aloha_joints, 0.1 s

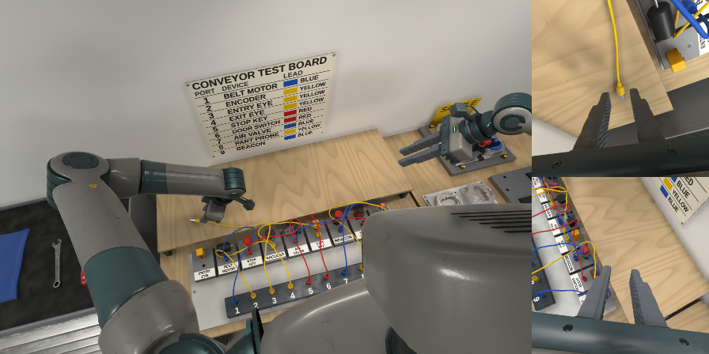R joints 111 87 -121 130 94 -47 -18, 475 -336 1187, 32 48 -82, 84 -54 1, 30. L joints 88 32 -125 113 60 -86 -19, 542 281 1003, 18 46 -87, -94 35 -1, 30. Torso joints 935. Base. Camera 78 122 1861, 54 -7 -84, -23 -97 -6
[1.533, 0.550, -2.188, 1.978, 1.046, -1.494, -0.328, 0.24, 1.931, 1.513, -2.109, 2.276, 1.643, -0.823, -0.315, 0.23, 0.935, 0.000, 0.000, 0.000]

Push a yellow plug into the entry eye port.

[1.530, 0.549, -2.189, 1.980, 1.039, -1.499, -0.324, 0.24, 1.931, 1.513, -2.109, 2.277, 1.643, -0.822, -0.315, 0.23, 0.935, 0.000, 0.000, 0.000]
